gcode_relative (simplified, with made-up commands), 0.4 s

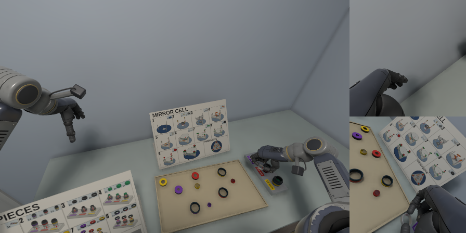R 403 -486 111, 0 0 -100, 84 55 0, 10, tips 18 29 107, 18 63 109, 7 45 63, -10 42 57, -22 42 52. L 567 210 365, 0 0 -100, -100 0 0, 96, tips 15 12 123, 21 -106 124, 4 -106 125, -13 -107 122, -28 -104 102. Base. Camera 117 -21 716, 76 -19 -63, -24 -97 0

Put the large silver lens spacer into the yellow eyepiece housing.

T1 G91 G1 X-34.1 Y-59.7 Z-26.5 A-0.1 B0.0 C-0.7 S0.0
T1 M100 (thumb) -1.8 0.7 0.3
T2 G91 G1 X0.0 Y-0.3 Z0.0
